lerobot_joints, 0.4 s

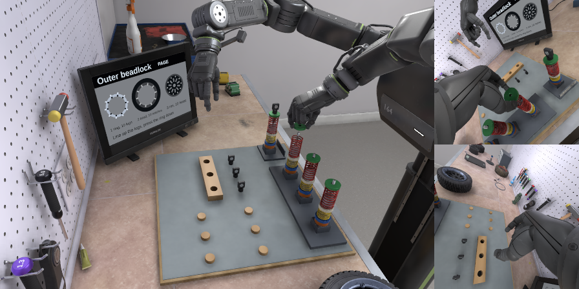R joints 108 33 -102 70 130 -63 -27, 595 -101 252, -16 9 -98, 49 87 0, 28, tips 13 11 104, 13 68 105, 5 36 62, -8 34 55, -18 33 50. L joints 127 11 -110 130 71 -67 119, 374 -58 194, 2 -9 -100, -99 16 -3, 15, tips 13 -19 104, 12 -57 105, 5 -37 52, -8 -35 47, -18 -35 43. Torso joints 767. Base. Camera 717 581 601, -16 -81 -57, -98 18 3
{"right_j1.pos": 107.6, "right_j2.pos": 33.1, "right_j3.pos": -102.1, "right_j4.pos": 70.5, "right_j5.pos": 129.6, "right_j6.pos": -63.4, "right_j7.pos": -26.6, "right_grip.pos": 35, "right_thumb_x.pos": 12.6, "right_thumb_y.pos": 11.2, "right_thumb_z.pos": 104.3, "right_index_x.pos": 12.7, "right_index_y.pos": 67.5, "right_index_z.pos": 105.4, "right_middle_x.pos": 5.4, "right_middle_y.pos": 36.4, "right_middle_z.pos": 62.0, "right_ring_x.pos": -8.2, "right_ring_y.pos": 34.1, "right_ring_z.pos": 55.3, "right_little_x.pos": -17.7, "right_little_y.pos": 33.2, "right_little_z.pos": 49.9, "left_j1.pos": 127.4, "left_j2.pos": 10.8, "left_j3.pos": -110.0, "left_j4.pos": 130.3, "left_j5.pos": 70.5, "left_j6.pos": -66.9, "left_j7.pos": 119.0, "left_grip.pos": 19, "left_thumb_x.pos": 12.9, "left_thumb_y.pos": -19.4, "left_thumb_z.pos": 104.5, "left_index_x.pos": 12.2, "left_index_y.pos": -57.3, "left_index_z.pos": 105.1, "left_middle_x.pos": 5.3, "left_middle_y.pos": -37.5, "left_middle_z.pos": 52.3, "left_ring_x.pos": -8.1, "left_ring_y.pos": -35.1, "left_ring_z.pos": 47.0, "left_little_x.pos": -18.3, "left_little_y.pos": -35.3, "left_little_z.pos": 42.8, "t1.pos": 767.2, "forward.pos": 0.0, "left.pos": 0.0, "turn_left.pos": 0.0}

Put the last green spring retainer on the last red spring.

{"right_j1.pos": 107.7, "right_j2.pos": 33.1, "right_j3.pos": -102.1, "right_j4.pos": 70.6, "right_j5.pos": 129.6, "right_j6.pos": -63.3, "right_j7.pos": -26.6, "right_grip.pos": 35, "right_thumb_x.pos": 12.0, "right_thumb_y.pos": 10.4, "right_thumb_z.pos": 104.3, "right_index_x.pos": 13.1, "right_index_y.pos": 67.5, "right_index_z.pos": 105.4, "right_middle_x.pos": 5.4, "right_middle_y.pos": 36.4, "right_middle_z.pos": 62.2, "right_ring_x.pos": -8.2, "right_ring_y.pos": 34.1, "right_ring_z.pos": 55.3, "right_little_x.pos": -17.5, "right_little_y.pos": 33.2, "right_little_z.pos": 50.1, "left_j1.pos": 127.3, "left_j2.pos": 10.7, "left_j3.pos": -110.2, "left_j4.pos": 130.4, "left_j5.pos": 70.3, "left_j6.pos": -66.7, "left_j7.pos": 119.1, "left_grip.pos": 0, "left_thumb_x.pos": 13.9, "left_thumb_y.pos": -34.2, "left_thumb_z.pos": 100.5, "left_index_x.pos": 14.3, "left_index_y.pos": -43.5, "left_index_z.pos": 101.2, "left_middle_x.pos": 5.3, "left_middle_y.pos": -37.5, "left_middle_z.pos": 52.2, "left_ring_x.pos": -8.3, "left_ring_y.pos": -34.4, "left_ring_z.pos": 47.6, "left_little_x.pos": -18.0, "left_little_y.pos": -35.3, "left_little_z.pos": 42.7, "t1.pos": 767.1, "forward.pos": 0.2, "left.pos": -0.1, "turn_left.pos": 0.0}
